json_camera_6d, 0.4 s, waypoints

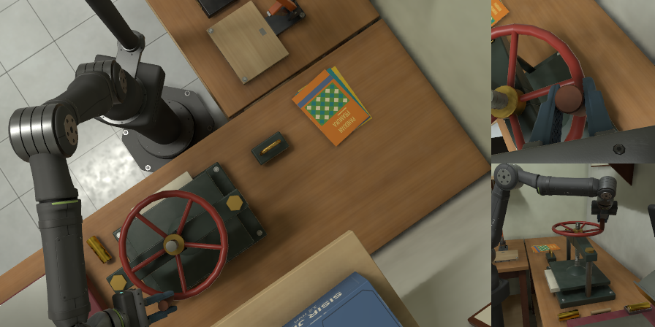R -175 316 963, 69 -11 72, 23 97 -7, 23. Camera 1328, 0 -8 -100
{"arm": {"position": [-0.175, 0.316, 0.963], "rotation": [0.687, -0.215, -0.694, 0.229, 0.971, -0.074], "gripper": 0.023}}

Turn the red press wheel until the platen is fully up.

{"arm": {"position": [-0.076, 0.286, 0.965], "rotation": [0.689, -0.205, -0.695, 0.214, 0.974, -0.075], "gripper": 0.000}}
